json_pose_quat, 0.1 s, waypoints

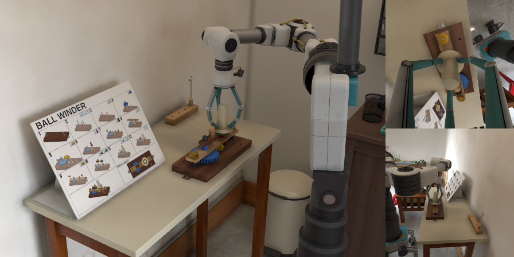R 377 -295 111, 0 0 -100, -43 90 0, 45, tips 0 -28 198, 25 15 198, -25 15 198. Base. Camera 63 1324 869, 23 -88 -43, -97 -25 1
{"arm": {"position": [0.377, -0.295, 0.111], "rotation": [0.001, 0.220, -0.976, 0.001], "gripper": 0.045, "thumb": [0.000, -0.028, 0.198], "index": [0.025, 0.015, 0.198], "middle": [-0.025, 0.015, 0.198]}, "base": [0.000, 0.000, 0.000]}

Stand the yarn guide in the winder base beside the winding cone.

{"arm": {"position": [0.377, -0.295, 0.128], "gripper": 0.047, "thumb": [0.000, -0.029, 0.198], "index": [0.025, 0.014, 0.198], "middle": [-0.026, 0.015, 0.198]}}
